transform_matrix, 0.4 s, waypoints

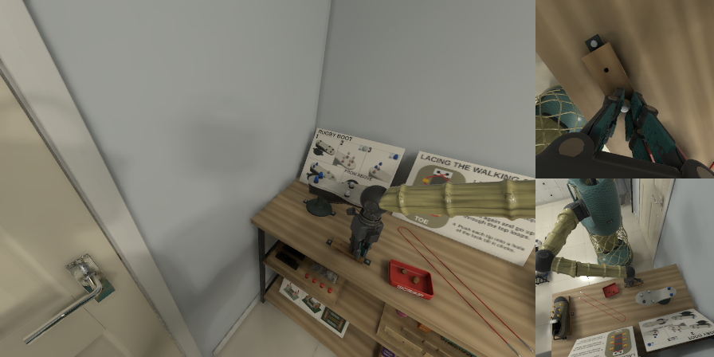R 693 -114 40, 0 -1 -100, 48 -88 1, 13. Camera 134 29 672, 78 28 -56, 34 -94 0
matrix: 0.880 0.476 0.004 0.693 0.476 -0.879 -0.011 -0.114 -0.002 0.011 -1.000 0.040; gripper: 0.013

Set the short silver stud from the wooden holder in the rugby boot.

matrix: 0.880 0.475 0.005 0.692 0.475 -0.880 -0.013 -0.114 -0.002 0.014 -1.000 0.047; gripper: 0.000
